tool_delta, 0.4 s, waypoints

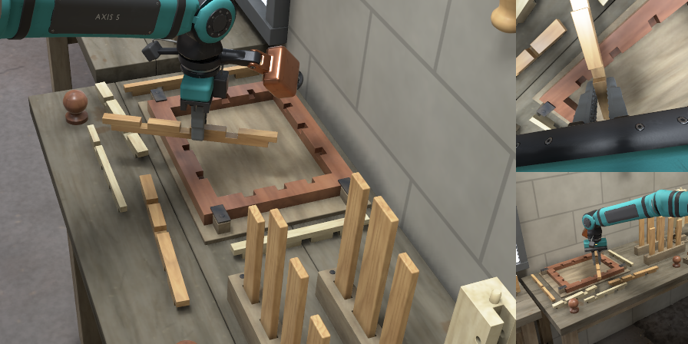R -54 864 1178, -1 100 0, 10 0 99, 15. Camera 1662, 3 63 78, 100 -5 0

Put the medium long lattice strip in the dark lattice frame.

R442539499499500579485
